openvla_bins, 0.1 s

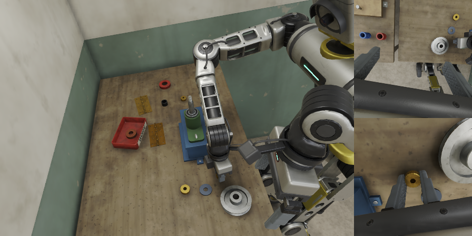R 149 198 962, 14 69 71, 25 67 -70, 24. L 167 136 512, -14 68 72, 5 -72 69, 110. Base. Camera 1648, -14 -69 -71

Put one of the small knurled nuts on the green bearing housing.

121 114 126 126 114 113 0 128 128 128 128 128 128 255 128 128 128
